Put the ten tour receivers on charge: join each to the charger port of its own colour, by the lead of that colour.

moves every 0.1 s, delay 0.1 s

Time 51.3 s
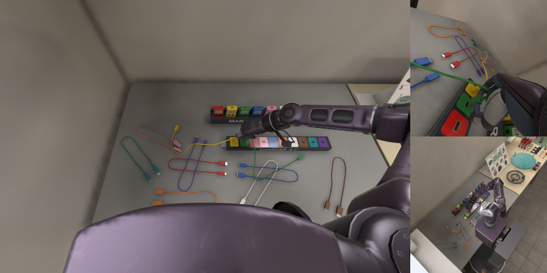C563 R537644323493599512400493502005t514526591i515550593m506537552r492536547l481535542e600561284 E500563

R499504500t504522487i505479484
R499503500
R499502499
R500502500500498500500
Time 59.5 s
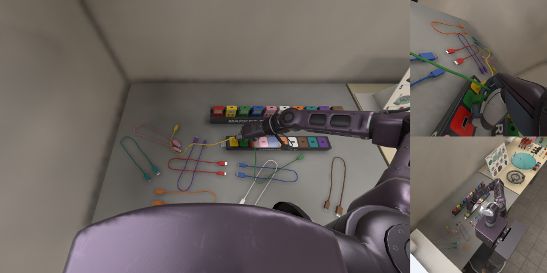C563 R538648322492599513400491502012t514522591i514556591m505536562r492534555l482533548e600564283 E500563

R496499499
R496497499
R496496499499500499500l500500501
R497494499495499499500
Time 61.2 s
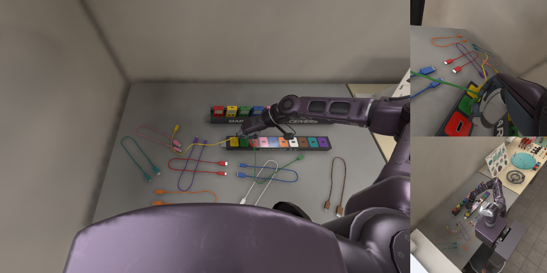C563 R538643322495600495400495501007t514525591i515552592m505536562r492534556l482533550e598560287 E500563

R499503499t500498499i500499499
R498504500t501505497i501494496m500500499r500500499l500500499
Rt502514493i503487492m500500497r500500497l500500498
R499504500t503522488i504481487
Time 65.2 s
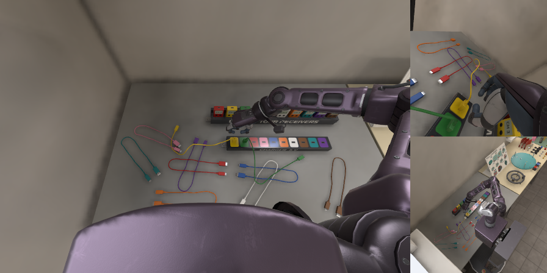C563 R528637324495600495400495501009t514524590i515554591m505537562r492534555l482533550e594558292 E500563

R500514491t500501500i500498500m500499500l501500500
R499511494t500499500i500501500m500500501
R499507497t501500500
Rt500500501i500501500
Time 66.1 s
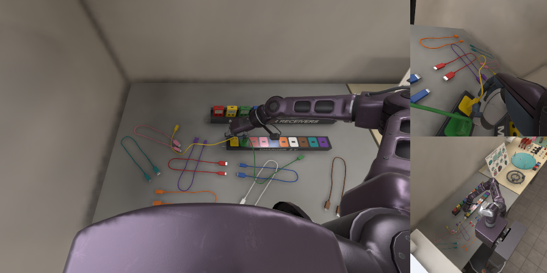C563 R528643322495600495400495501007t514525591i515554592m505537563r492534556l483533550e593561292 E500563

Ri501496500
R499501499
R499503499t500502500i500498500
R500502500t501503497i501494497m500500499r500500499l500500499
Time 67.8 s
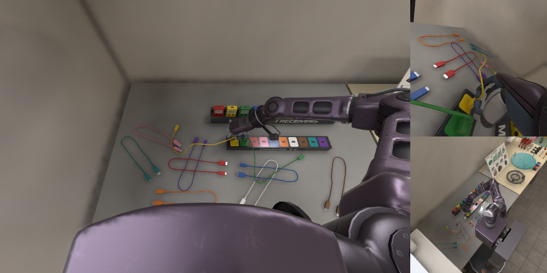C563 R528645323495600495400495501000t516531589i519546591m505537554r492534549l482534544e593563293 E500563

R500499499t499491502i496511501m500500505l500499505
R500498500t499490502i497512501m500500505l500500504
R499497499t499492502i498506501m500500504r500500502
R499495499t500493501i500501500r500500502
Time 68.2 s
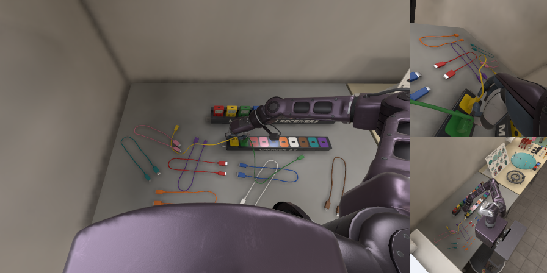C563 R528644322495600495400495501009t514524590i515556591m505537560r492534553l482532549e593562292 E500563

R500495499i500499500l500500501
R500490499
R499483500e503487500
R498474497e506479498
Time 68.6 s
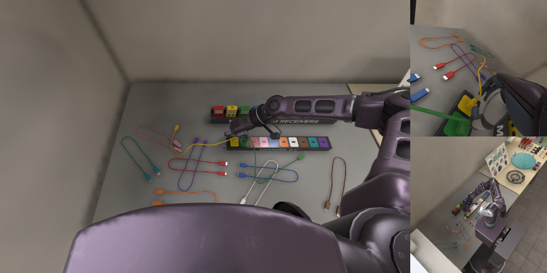C563 R528642322495600495400495501015t514519591i514557592m505537562r492534555l482533550e594561292 E500563

R498468491502500500500t500502500
R498467483503500500500t500503500
R498471474504500500500t500504499e516482482
R499479475503500500500e514491482
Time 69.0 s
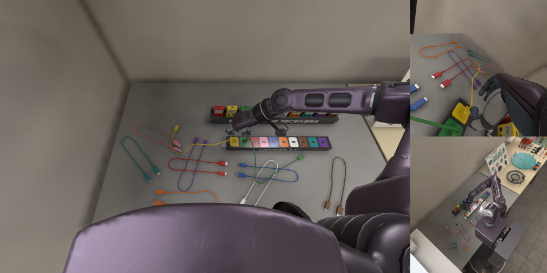C563 R528631319495600497400495501015t514519591i514557592m505537562r492534555l482533550e597552290 E500563

R499490485
hold
R498500500
hold
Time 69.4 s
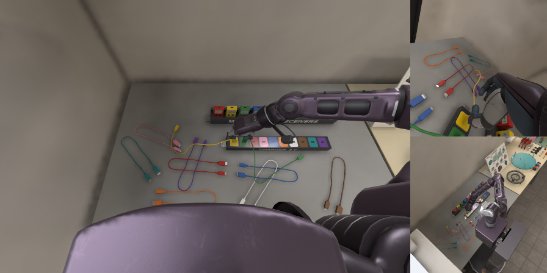C563 R527626313495600500400495501012t514522590i514557592m505537562r492534555l482533550e601550285 E500563

B499500500
B494494500
B485484501
B476474501
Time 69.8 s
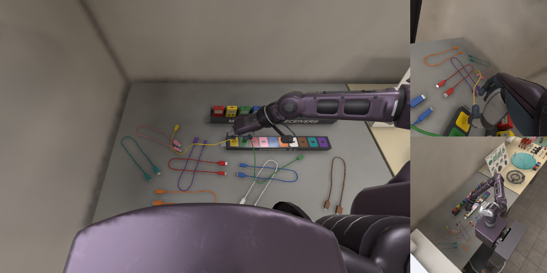C563 R528626313495600500400495501012t514522590i514557592m505537562r492534555l482533550e602550284 E500563

B467466501
B462460501
B460458501
B462460501
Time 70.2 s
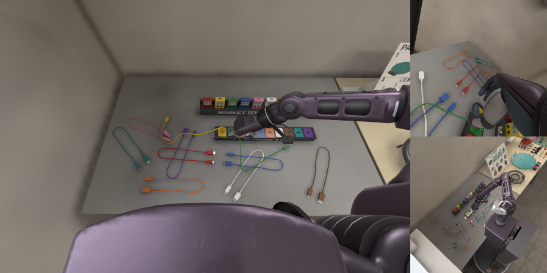C563 R528626313495600500400495501012t514522590i514557592m505537562r492534555l482533550e602550284 E500563

B466465501
B474472501
B483482501
B493492500
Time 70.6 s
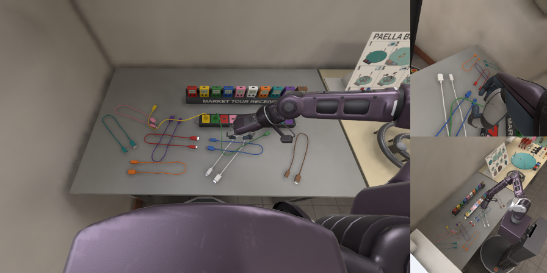C563 R527626314494600500400494501012t514522590i514557592m505537562r492534555l482533550e600550287 E500563

hold
hold
hold
hold
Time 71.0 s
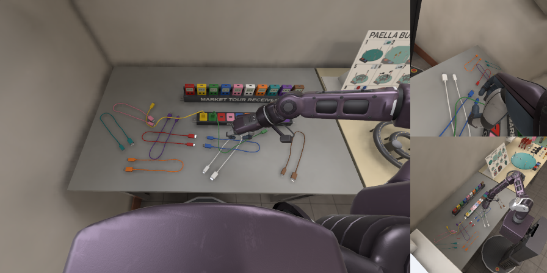C563 R527626313495600500400495501012t514522590i514557592m505537562r492534555l482533550e601550285 E500563

hold
hold
hold
R487505505500509499500t500497500i500502500e495502507
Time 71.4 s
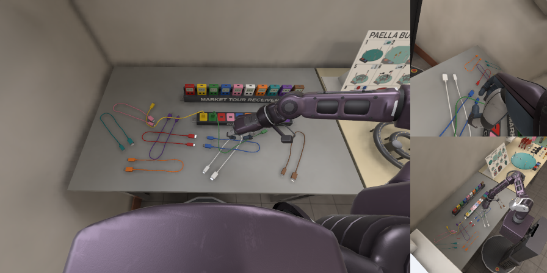C563 R527626313495600500400495501012t514522590i514557592m505537562r492534555l482533550e601550285 E500563

R477509510500518499500e488509514
R472511510500523500500i500502500e489517512
R474509509500525500500e494527504
R476508508500528500500e495538498
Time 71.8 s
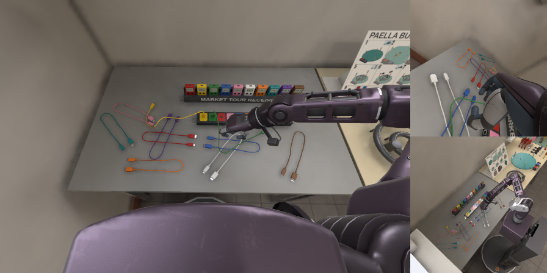C563 R521629316496600501402496519016t514519590i514559592m505537562r492534555l482533550e598553289 E500563

R475509509500533500500e491545498
R474510511501537499500
R473510512501540499500
R473509512501541500500
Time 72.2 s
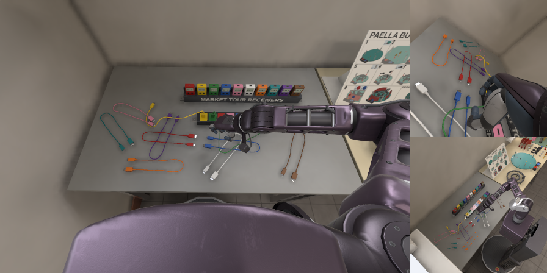C563 R511633320497600501418497557016t514519590i514559592m505537562r492534555l482533550e593569290 E500563

R473509511501541500500e461538513
R475510511500538500500e456532515
R477509508500532500500e458520517
R479508505499525500500e459491530
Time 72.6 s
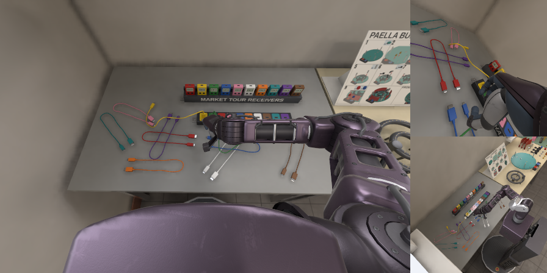C563 R500637325498600502465497594016t514519590i514559592m505537562r492534555l482533550e575587296 E500563

R481507504500521499500e453454548
R482510507500522498500e439439551
R480516512500526498500e426450538
R478520512500524499500e431473520
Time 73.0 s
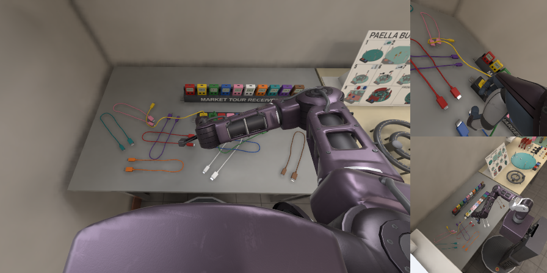C563 R493640327499600502491497600016t514519590i514559592m505537562r492534555l482533550e559573310 E500563

R483519507500515500500e456493507
R492515502
hold
R500503499500500500500
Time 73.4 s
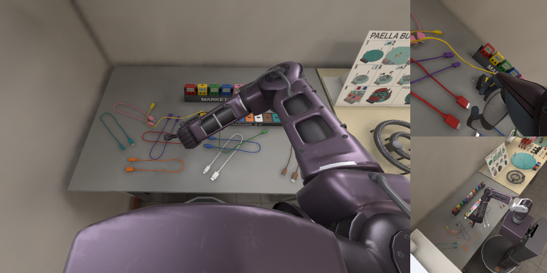C563 R488647330501600503513497599016t514519590i514559592m505537562r492534555l482533550e541568315 E500563

hold
hold
R492508500500499500500
R486515501500498500500
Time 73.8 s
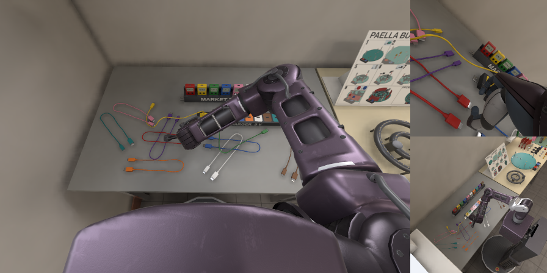C563 R488648330501600503513497599016t514519590i514559592m505537562r492534555l482533550e541568315 E500563

R488517501500498500500
R495514500
R499512499
R500510499
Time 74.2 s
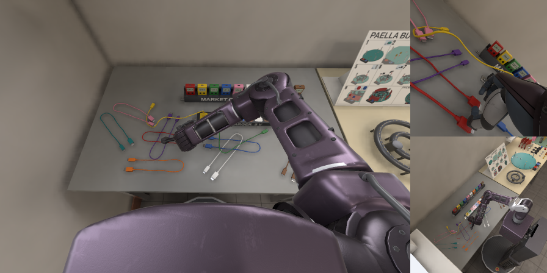C563 R484654331501600502511498599016t514519590i514559592m505537562r492534555l482533550e537573313 E500563

R500507499
R500504500
Rt500500501
hold
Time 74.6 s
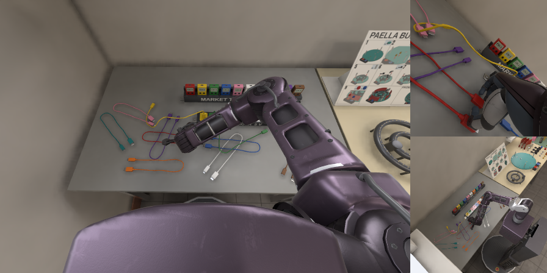C563 R484657331500600502511498599016t514519590i514559592m505537562r492534555l482533550e537575313 E500563

R500503499
hold
hold
Rt500504501i500495500
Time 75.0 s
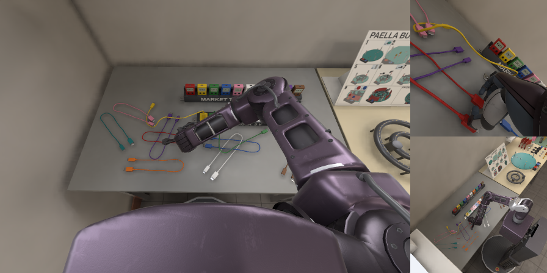C563 R484657331500600502511498599015t514520590i514559592m505537562r492534555l482533550e537575313 E500563

hold
Ri501495500
Rt501503500i501495500
Ri501495500
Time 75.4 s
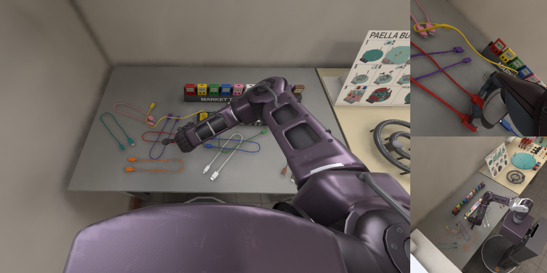C563 R484657331500600502511498599010t514523590i515554592m505537562r492534555l482533550e537575313 E500563

Rt500498500i500495500
Rt500499500i500499500
Rt500502499i500498498m500500499l500500499
Rt501506498i501496497m500500497r500500498l501500498
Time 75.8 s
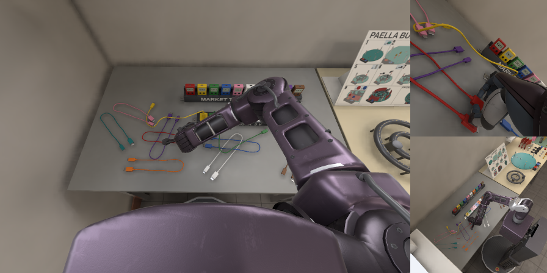C563 R484657331500600502511498599008t514523590i515550592m505537562r492534555l482533550e537575313 E500563

Rt501506498i501495497
R500500499m500500497r500500497l501500498e498497501
R500496499t501506498i501493497m500500497l501500498
R499490500r500500498
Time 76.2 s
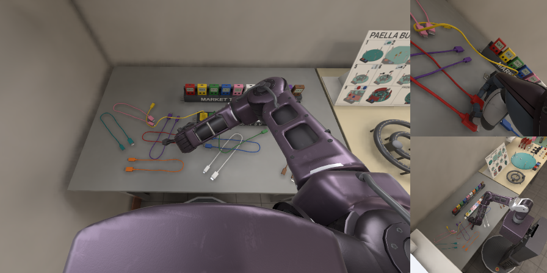C563 R484657331500600502511498599006t514525590i515551591m506537559r492534553l483533548e536574313 E500563

R499483500m500500497r500500498l500500498
R500477500
R500472499m500500498r500500498l500500498
R499476499i501494497m500500498r500500498e503482505
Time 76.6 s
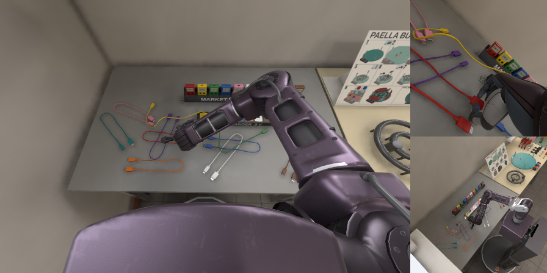C563 R484651331500600502511498599006t515525591i515550591m506537556r492533551l483533546e538571314 E500563

R499487499
hold
Rt500506497m500501499r499501499l500501499
hold
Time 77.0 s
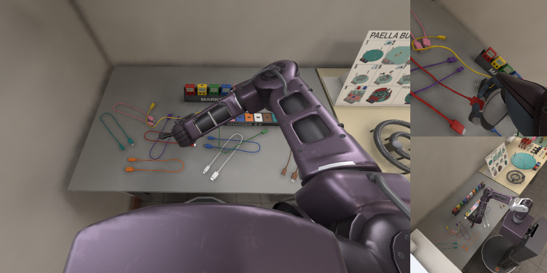C563 R484645331501600502511498599006t515525591i515550591m506538553r492534548l482534544e538566315 E500563

hold
hold
R500500500m500500499r500501499l500501499
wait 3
R508488500500493499500t500509495i502492496r500501499
R518478501500485498500t500510495i502491496
R528475503501476496500t500511495i502490496
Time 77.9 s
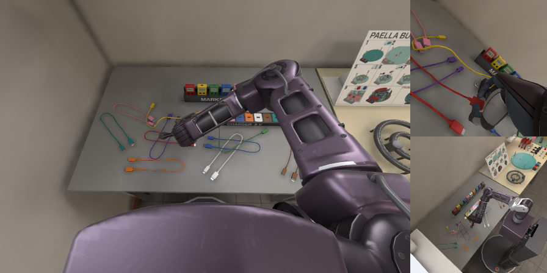C563 R485644331501600502508498600006t515525591i515550591m506538552r492535547l482535543e540565315 E500563

R531480506501470495500i501489495r500501500
R529484512501467495500e547473494
R525487518502466495500e549485489
R522489522503467496500e543490487
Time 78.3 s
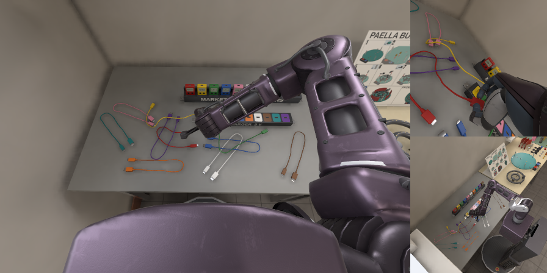C563 R496636334505600505471497596006t514525591i515550593m506538552r492536547l482535543e556553315 E500563

R519490524503466496500
R518491524504466496500
R517493524504466496500
R517495525504466497500
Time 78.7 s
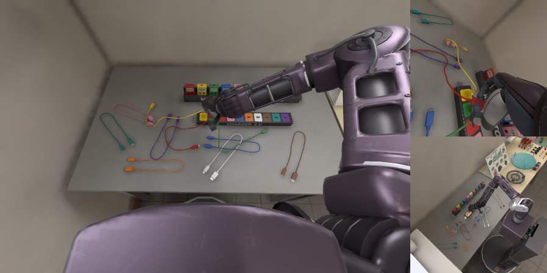C563 R505632344507599512431496572006t514525591i515550593m506538552r492536547l482535543e569546311 E500563

R517498526505466498500
R517507526505466499500
R515517524505467499500
R513528519504471500500
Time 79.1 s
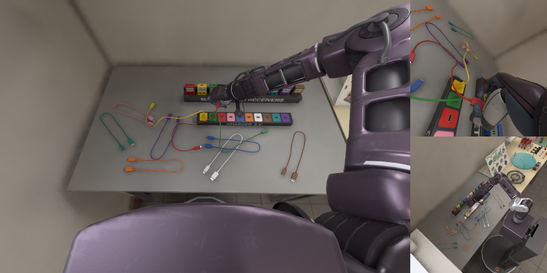C563 R512631355503598522406495533006t514525591i515550593m506538552r492536547l482535543e568541311 E500563

R510535514503476500500
R506532507502486500500e497541499
R502523502t501507498i501494498e502531496
R501512499e503517497
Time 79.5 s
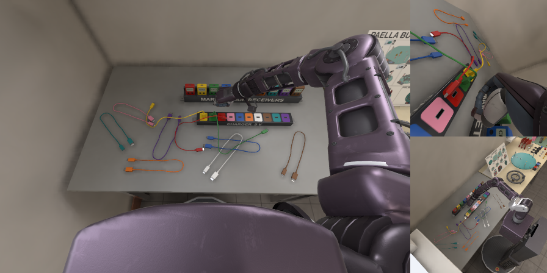C563 R516643361495597525400495500000t514532587i517542588m506538552r492536547l482535543e564554312 E500563

R499503499t500500503i499500503m500499510r500497508l500498507e501506499
Rt501502502i500500502
Rt501503501
Rt500503500
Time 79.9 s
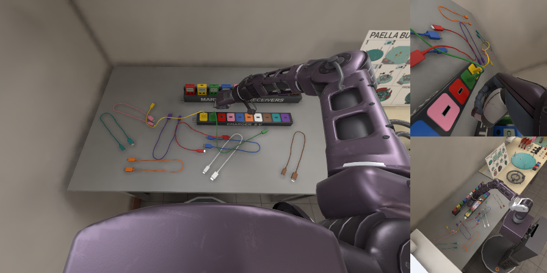C563 R516647361495597526400495500000t514532590i516543591m506536560r492533553l482533548e565559312 E500563

Rt500502498i500497498m500500499r500501500l501500500
Rm500500498r500501498l501501498
Rt501502498m500500497r500500498l501500498
R499499499r500500498
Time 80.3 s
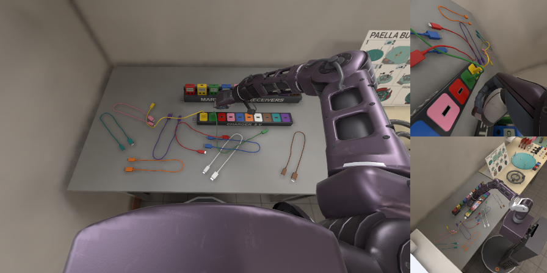C563 R516647361495597526400495500000t514533590i516542591m506537560r492534554l482533549e565559312 E500563

R501490493499507499500t501500500i500501500
R502479486497516498500t500493501i499509501m500500502r500500501l500500501
R504471480495527498500t500488502i498516501r500500502
R504470478493534498500t499487500i498515500
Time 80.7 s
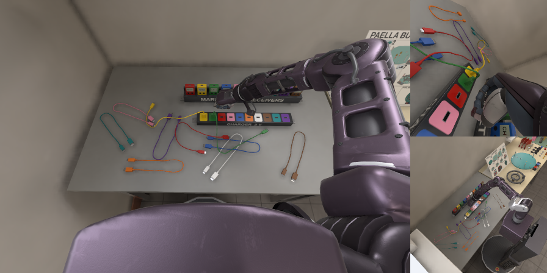C563 R517642358500597524401497514000t514530591i516547592m506537560r492534553l482533548e568553311 E500563

R505474476492538498500m500500502r500500502l500500502
R506479474491539499500t500496499e507472494
R507489472491539500500l500500501e519495490
R507497470491539501500e528515487
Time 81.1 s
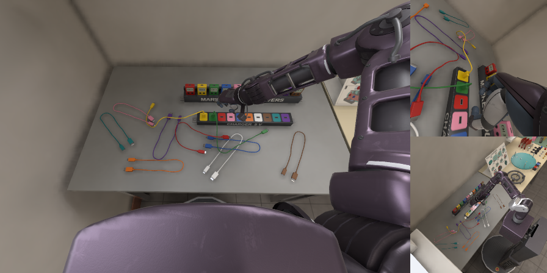C563 R520632347510599508425503567016t514519590i514559592m506536562r492534556l482533550e574538308 E500563

R508507469491539502500e529536486
R507515471492539503500e525546485
R507523472493537503500e518552485
R507528473495534503500e509546488
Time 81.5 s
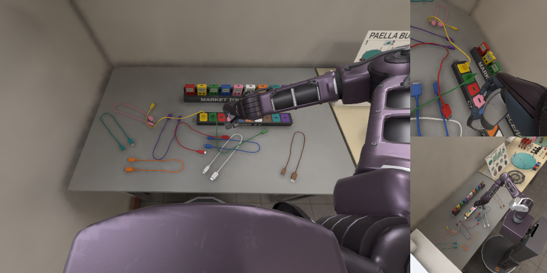C563 R523636336507599493463509593016t514519590i514559592m506536563r492534556l482533550e582549304 E500563

R505527480497523503500
R502523489499511501500
R500514496
R499506499
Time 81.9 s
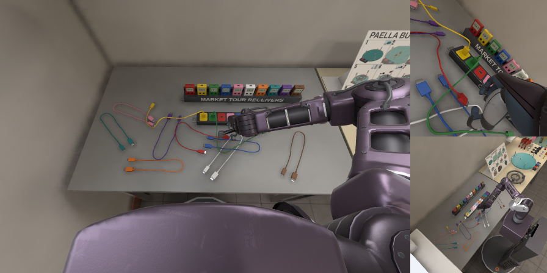C563 R524646329501599488489513599016t514519590i514560592m506536563r492534556l482533550e584564300 E500563

hold
hold
R491507499496499500500
R484515498494498500500
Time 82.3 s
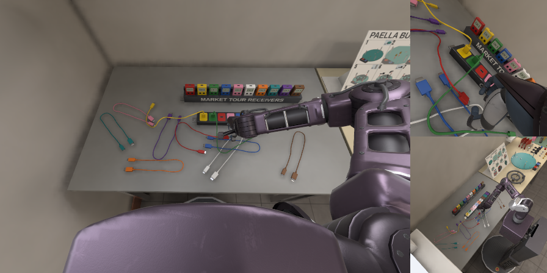C563 R524647329502599487489513599016t514519590i514560592m506536563r492534556l482533550e583565300 E500563

R486517498495498499500
R493514499
R499512499
R500510499
